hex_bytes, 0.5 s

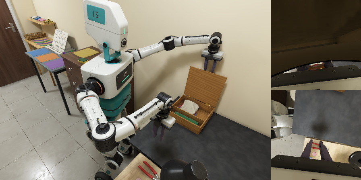R 124 691 537, -1 100 0, 78 1 -63, 31. L 544 537 1011, 16 97 18, 74 0 -68, 42. Base. Camera 883, 0 58 82, 100 0 0

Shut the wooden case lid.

800800800800800800C1E7E67F889E800800800ABF800800800
